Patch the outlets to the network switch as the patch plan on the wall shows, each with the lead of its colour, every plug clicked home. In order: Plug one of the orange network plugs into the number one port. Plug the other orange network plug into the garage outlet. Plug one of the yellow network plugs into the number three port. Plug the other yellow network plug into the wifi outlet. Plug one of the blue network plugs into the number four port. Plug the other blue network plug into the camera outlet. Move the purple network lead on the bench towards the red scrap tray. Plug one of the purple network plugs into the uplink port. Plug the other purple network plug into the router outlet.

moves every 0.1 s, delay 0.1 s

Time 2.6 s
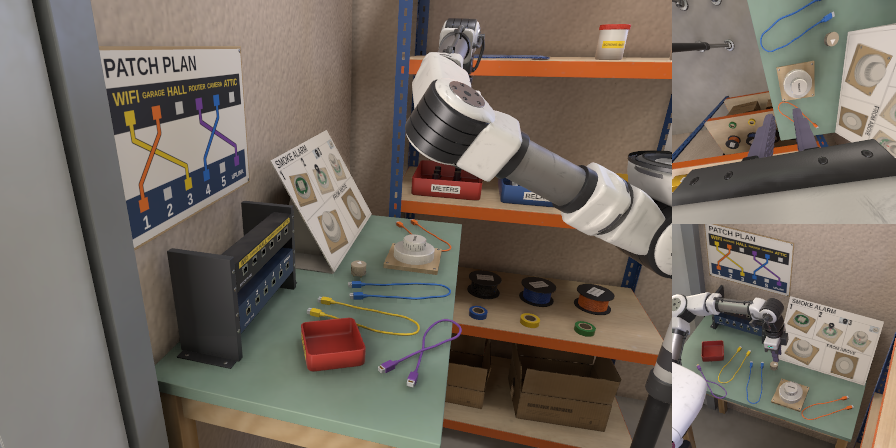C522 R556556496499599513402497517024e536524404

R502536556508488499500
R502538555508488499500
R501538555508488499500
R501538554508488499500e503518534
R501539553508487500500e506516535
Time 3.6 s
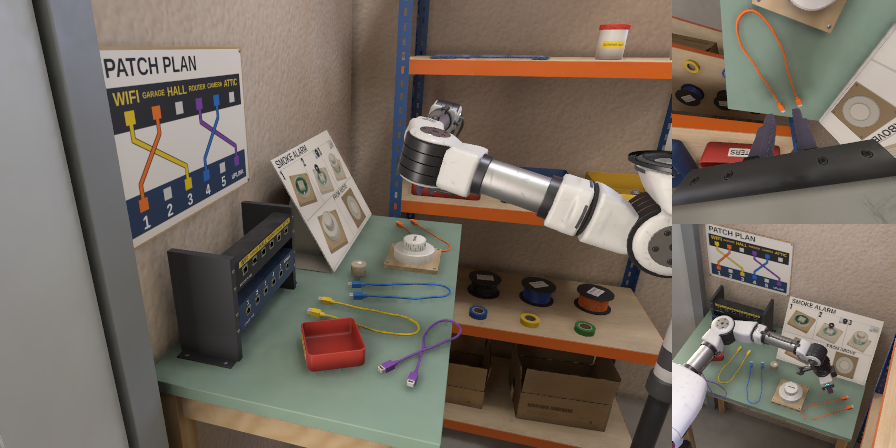C522 R557598553489593535404499473024e539547446

R499540549507489502500
R499534541506490502500
R499525531505492502500
R499514517
hold
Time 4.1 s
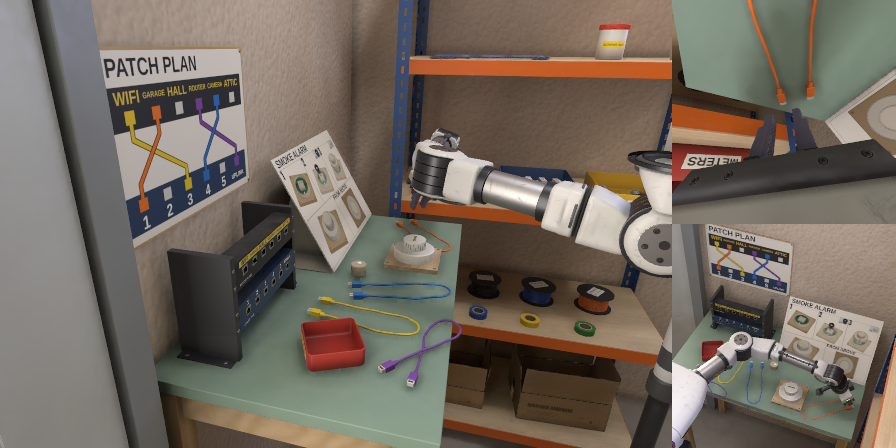C522 R557613571481589541409500459024e547556460

R499500501
R500499500501500500500
hold
hold
R499510501e501502502
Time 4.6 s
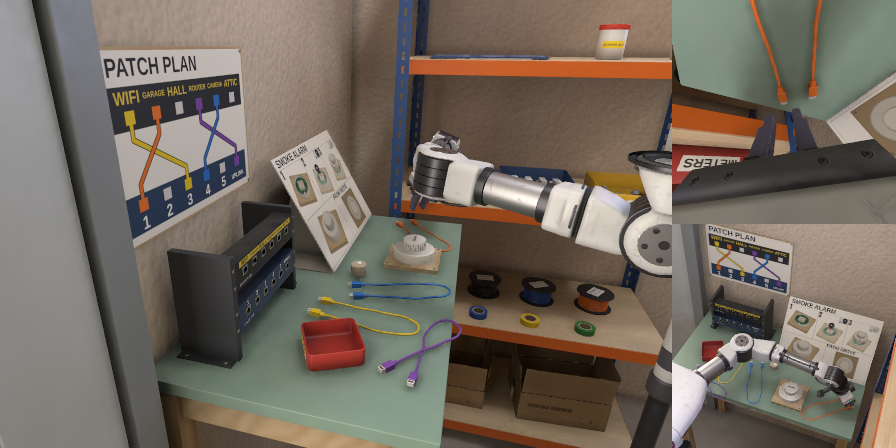C522 R556613571481589541409500459024e547557460

R499521502500501500500e501508502
R499528502500502500500e500512500
R499526501500502500500
R500520500
R500513500
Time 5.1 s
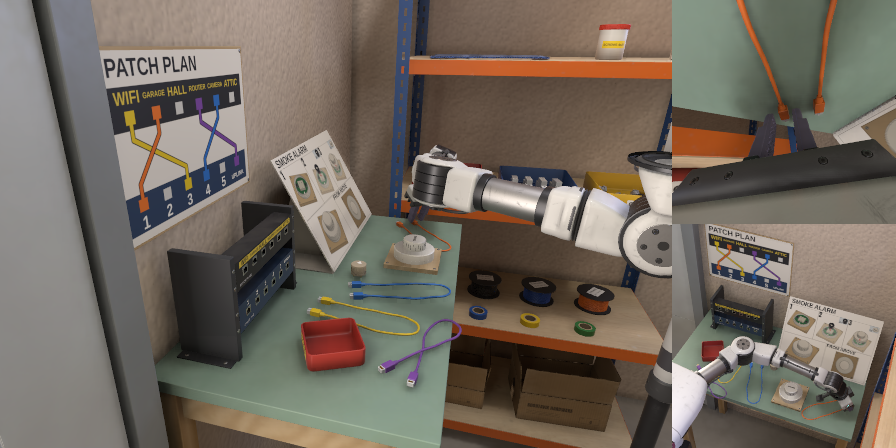C522 R556624572482589542408500460024e547561460

R500507500
hold
hold
R500502500500500500476
hold
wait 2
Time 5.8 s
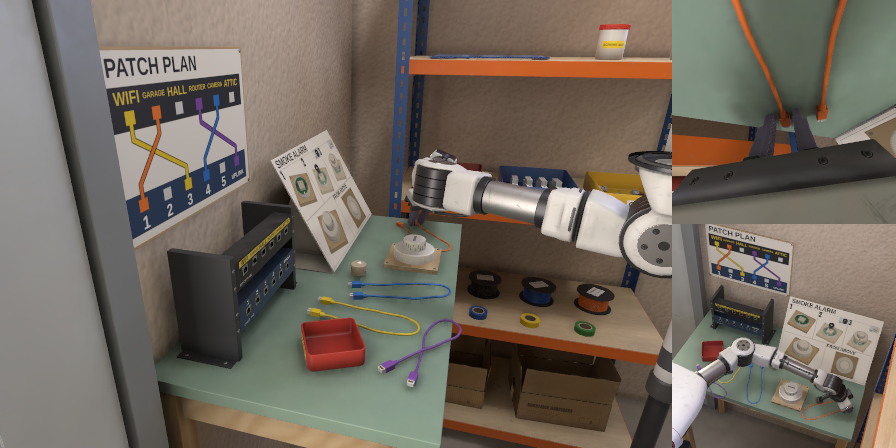C522 R556626572482589542408500461022e547563460

hold
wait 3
R499486499
R497470497
R492456492500501500500e493476490
R487454485e489475483
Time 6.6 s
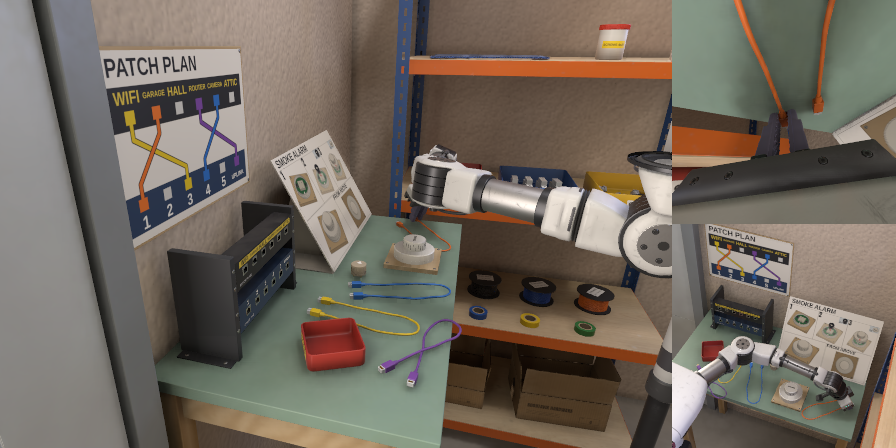C522 R556620571482589542408500461012e547560459

R482454481500501500500e487475479
R482458480499502499500e488479478
R485458483e492479483
R489457488500502500500e495481486
R493455493500502500500e500479493
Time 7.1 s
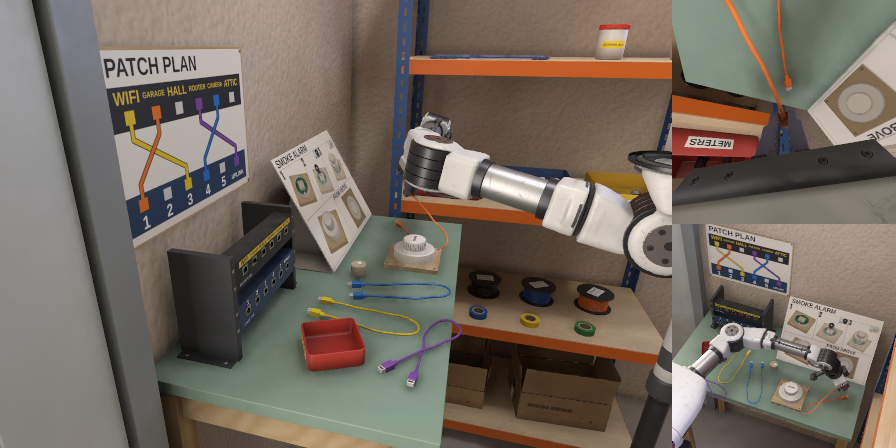C522 R548596562484589542407500463012e541546449

R495455496500502500500
R496456498500502500500
R497457499500502500500
R499457501500502500500e508482503
R501457503500502500500e511480505
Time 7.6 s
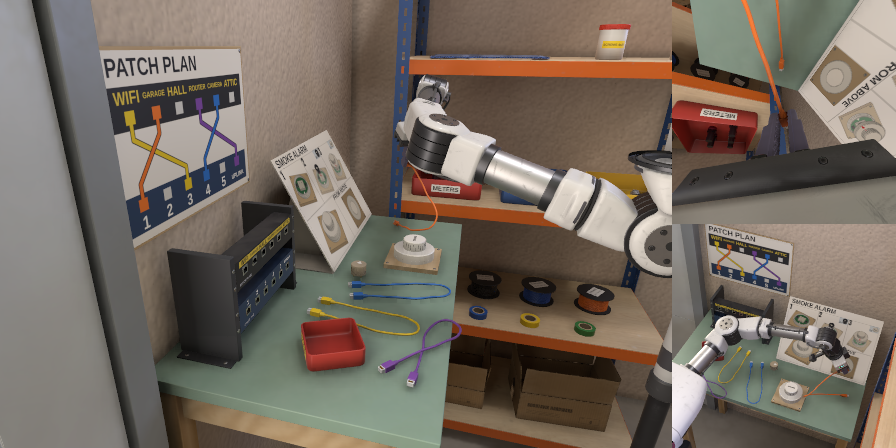C522 R545573560485589543406500467012e543537448

R502457504500503500500e513480508
R503457506e515481510
R504457508500502501500e517485514
R506455509500503501500e519490519
R507454510
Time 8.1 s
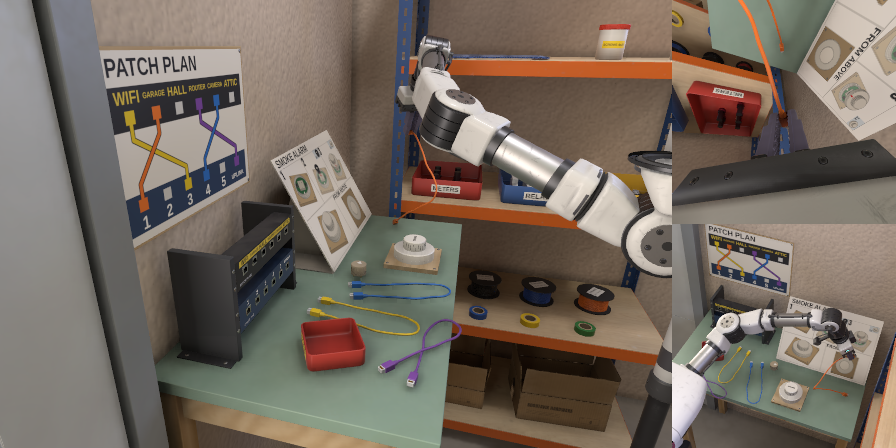C522 R547551563487589543404500471012e551529454

R507452509500502500500
R507452505500502500500e530482519
R505453499e527483514
R502458492e520483506
R500462487e515482499
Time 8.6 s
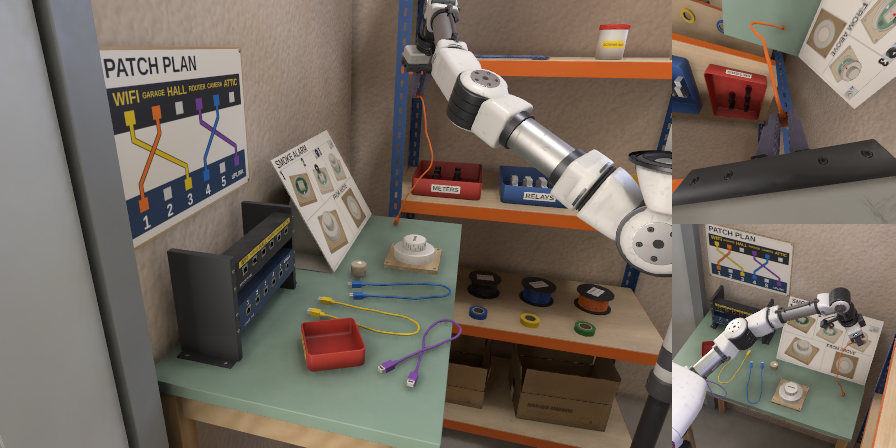C522 R550529565489589544403500474012e563522462

R498466482e508484493
R497469478e502484489
R495472472500499500500e493486482
R494474466500498500500e487487476
R490479459500497500500
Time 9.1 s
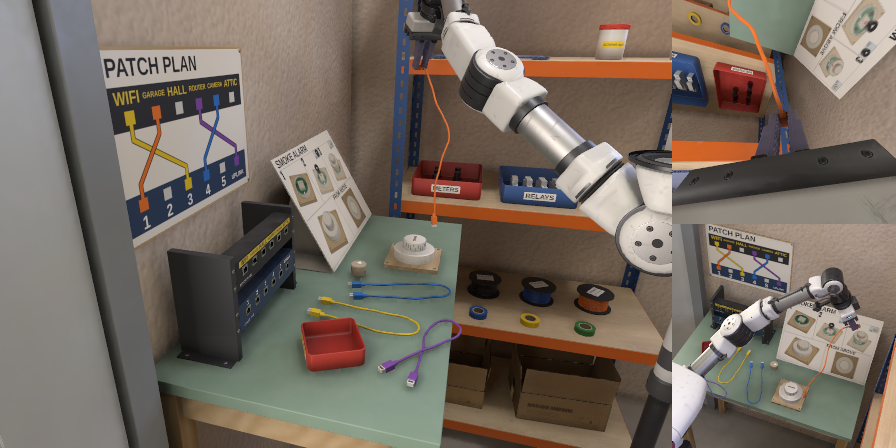C522 R549512556488589544403500474012e565514458

R488483454500496500500
R486490451500495500500
R486494450499494500500e474498457
R486498449499492499500e476499455
R485499448499491499500e478501456
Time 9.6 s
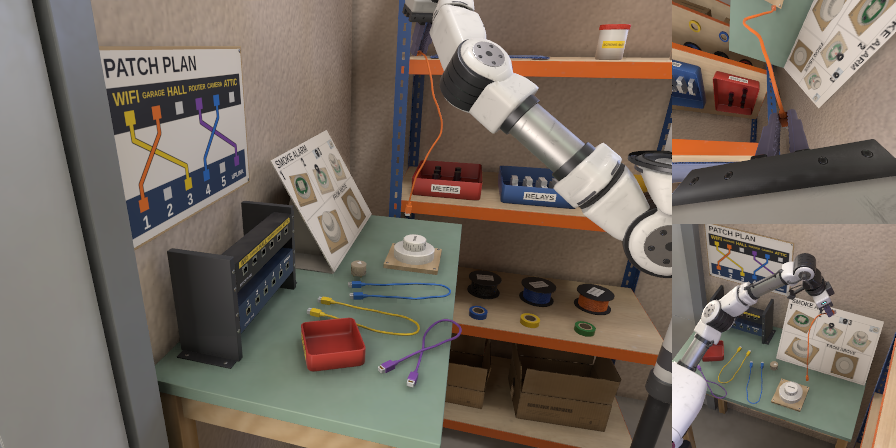C522 R544504533484589543406500467012e553511439

R484502448499490499500e480504456
R484504449499489499500e483505456
R484507449500487500500e486505456
R484508449500486500500e488506456
R484510449499484500500e491507457
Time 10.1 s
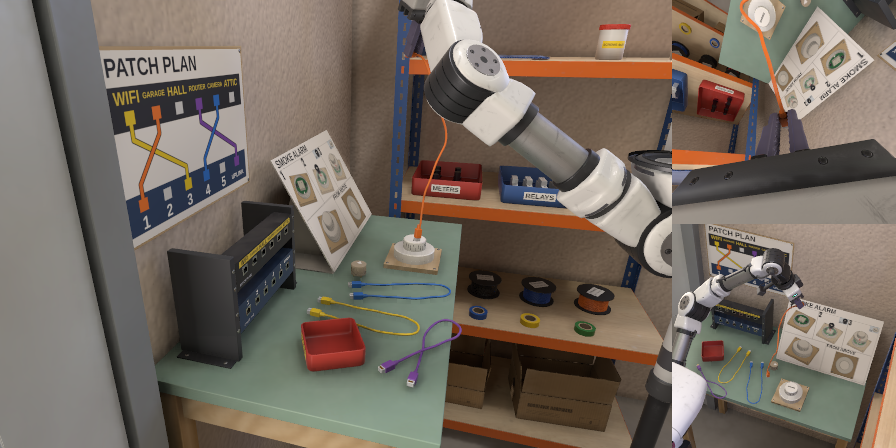C522 R537505506477589540414500450012e543513416

R484511449499483499500e496503454
R484513451499483499500e499502453
R485513453500483499500e500504457
R488511461500485500500e500506467
R490509470500488500500e501505475
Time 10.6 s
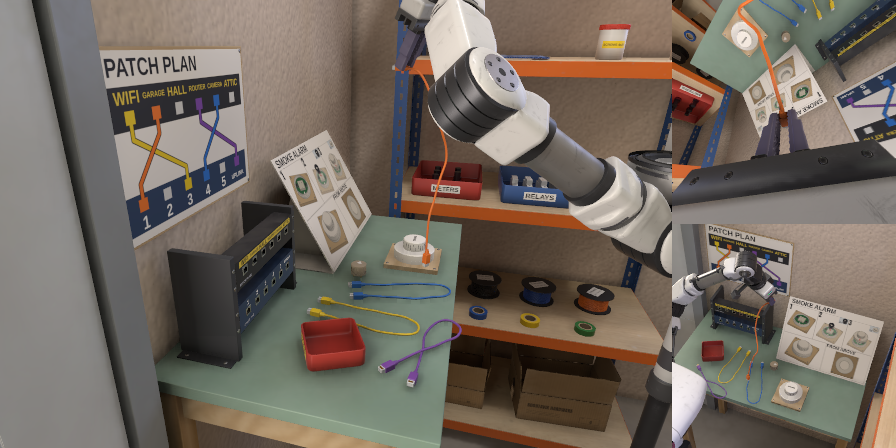C522 R529511481467589531432500427012e541515393

R492508475499490500500
R492508475499490500500
R492508475500491500500
R493507478500492500500
R496504487500495500500
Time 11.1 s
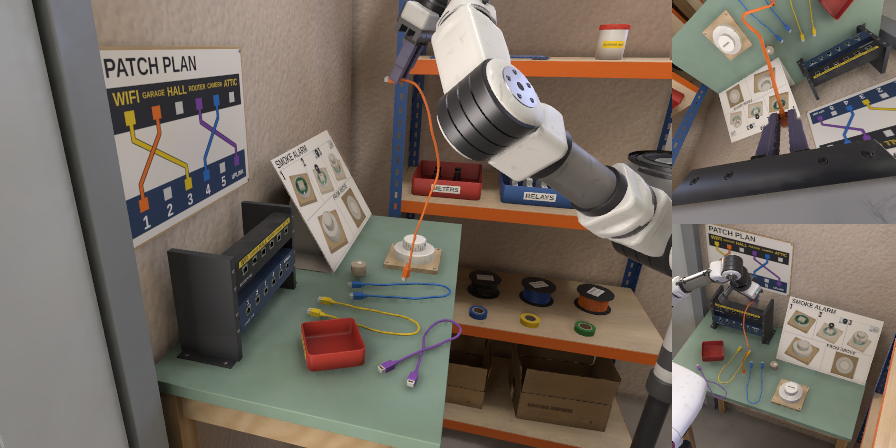C522 R525516467461589524447500415012e542518381

hold
hold
hold
R500501500
hold
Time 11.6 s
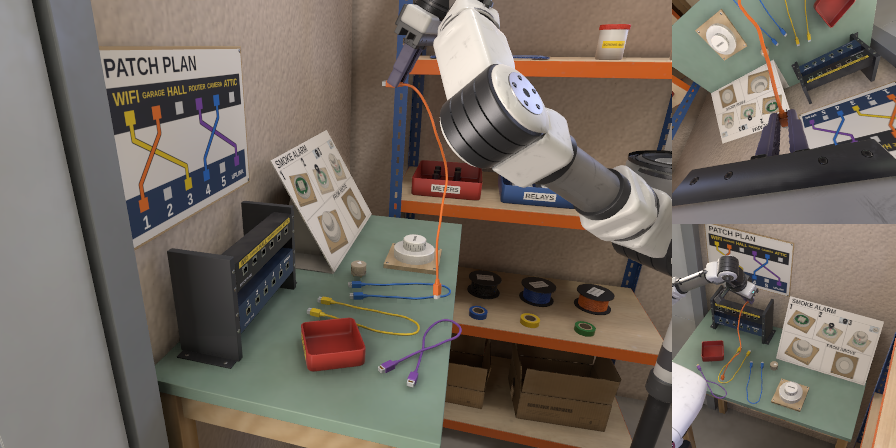C522 R524517463460589523451500413012e542519379

R500500500
hold
hold
hold
hold
